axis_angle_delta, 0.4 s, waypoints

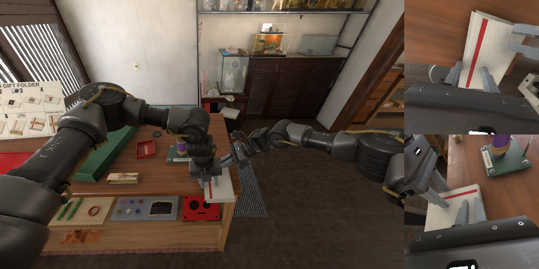R 578 13 48, -21 76 -62, 97 22 -6, 13. L 491 48 29, 4 -16 -99, 21 -96 16, 45. Base. Camera 135 15 555, 78 13 -62, 17 -99 0

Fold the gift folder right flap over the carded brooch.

right position: -0.2 1.2 -1.2; rotation: 0.20 0.83 -0.52 0.6
left position: 0.0 0.0 -0.2; rotation: 0.99 0.17 0.01 0.3; gripper: 4.5
base: 0.0 0.0 0.0
